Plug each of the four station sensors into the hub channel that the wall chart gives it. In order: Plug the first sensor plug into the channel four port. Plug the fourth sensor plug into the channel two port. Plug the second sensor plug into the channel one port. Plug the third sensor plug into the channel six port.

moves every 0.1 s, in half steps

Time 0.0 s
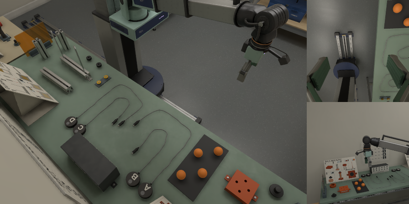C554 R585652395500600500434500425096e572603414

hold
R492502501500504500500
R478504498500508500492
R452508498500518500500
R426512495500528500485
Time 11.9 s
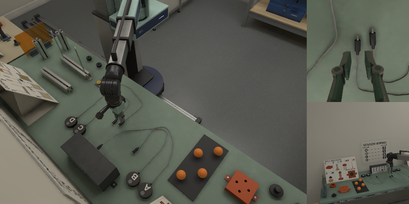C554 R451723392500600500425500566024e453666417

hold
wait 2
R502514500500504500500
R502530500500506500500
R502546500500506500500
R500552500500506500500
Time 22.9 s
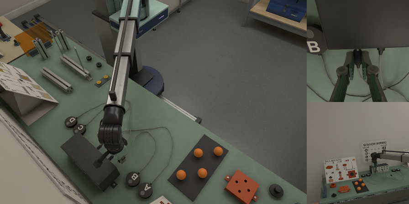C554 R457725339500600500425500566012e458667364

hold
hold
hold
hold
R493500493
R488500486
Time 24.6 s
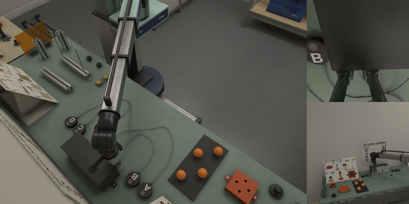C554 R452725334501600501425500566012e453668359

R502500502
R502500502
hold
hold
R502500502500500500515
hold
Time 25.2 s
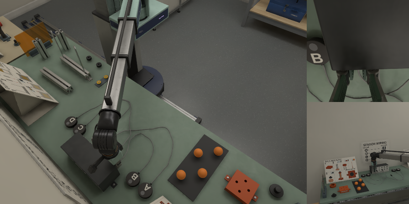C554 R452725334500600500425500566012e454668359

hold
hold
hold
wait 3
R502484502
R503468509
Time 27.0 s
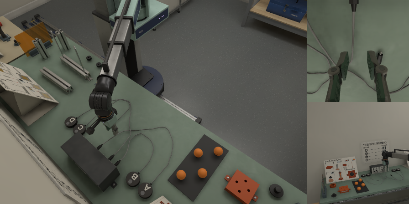C554 R444721373500600500421500561033e446664401

R475512599
R481510572500496500500
R491506541
hold
hold
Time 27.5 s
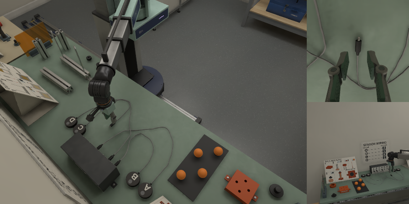C554 R440723391500600499419501559033e443666416

hold
hold
R500514500500506500500
R502528500500512500500
R502544500500516500500
R502550500500516500500
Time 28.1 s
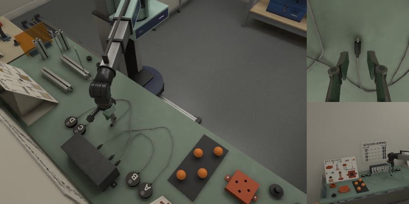C554 R440727391500600500422500563033e443669416

R502550500
R500544500500506500500
R500530500
hold
hold
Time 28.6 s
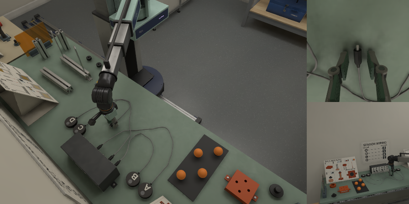C554 R440734391500600500426500567033e444676415

hold
hold
R500500500500500500467
hold
hold
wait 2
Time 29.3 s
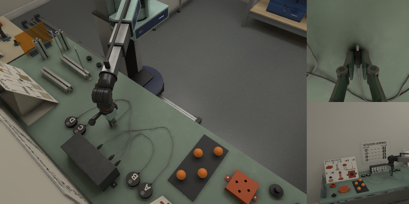C554 R440735391500600500426500567013e444676415

hold
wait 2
R498486498
R495470495
R482446487
R468430476
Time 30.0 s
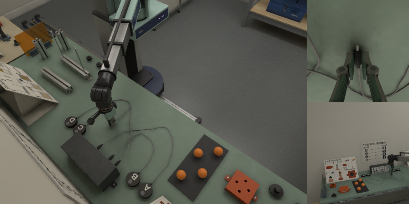C554 R439731390500600500426500567012e443673415

R446438458
R429458443500498500500
R426482436
R431500441
R444510448
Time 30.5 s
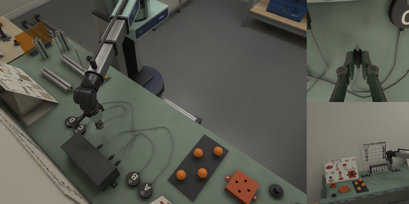C554 R426722379500600500425500566012e431665404

R451514453
R461514459
R469514466
R481510478
R490504488
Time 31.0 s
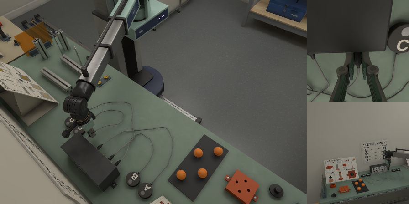C554 R418725371500600500425500566012e424668396

hold
hold
hold
R493500493
R488500488
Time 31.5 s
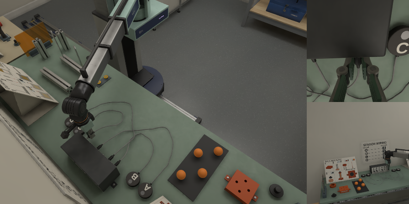C554 R417725370500600500425500566012e423668395

R483500481
R481500478
R479500478
R478502476
R482502477
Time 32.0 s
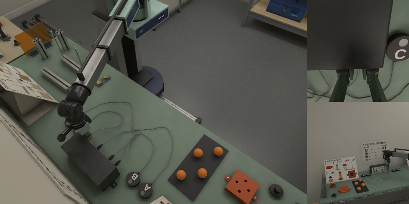C554 R415725367501600501425500566012e420668391

hold
hold
R492502488
R495502493
R498502498
R502500500
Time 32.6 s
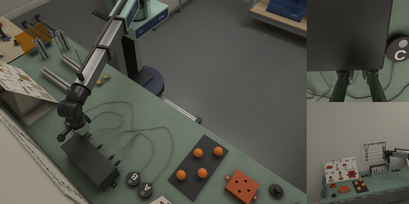C554 R415725367501600500425500566012e420668391

R502500502
R502500502
hold
hold
R502500502502500500515
hold
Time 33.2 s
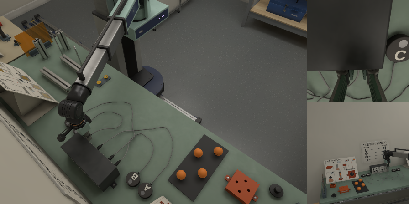C554 R415725367500600500425500566014e421668392

hold
R500500500500500500500
R502492500
R504476503
R508448510500500500506
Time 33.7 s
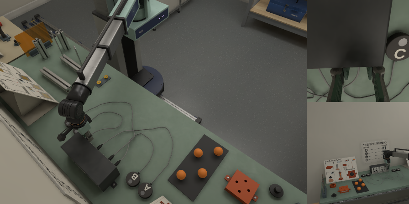C554 R415724368500600500425500566027e421667392

R517418521
R532400538500500500534
R549394557
R561400570500500500537
R564408574
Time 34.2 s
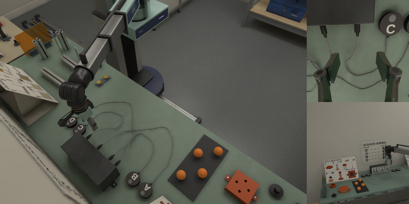C554 R422705376500600500425500566072e428650400

R559420567500500500524
R546440553
R531462534
R515480517
hold
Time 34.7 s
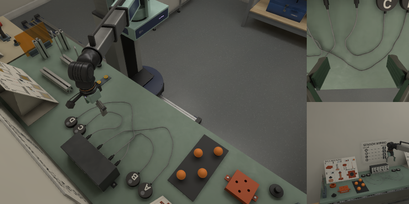C554 R431693386500600500425500566096e436640411

R502498502
hold
hold
hold
hold
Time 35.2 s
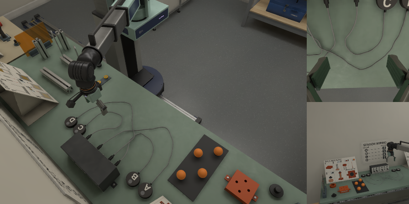C554 R431693386500600500425500566096e436639411

hold
hold
hold
hold
hold
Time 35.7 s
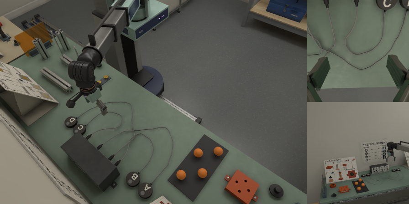C554 R431693386500600500425500566096e436639411

done
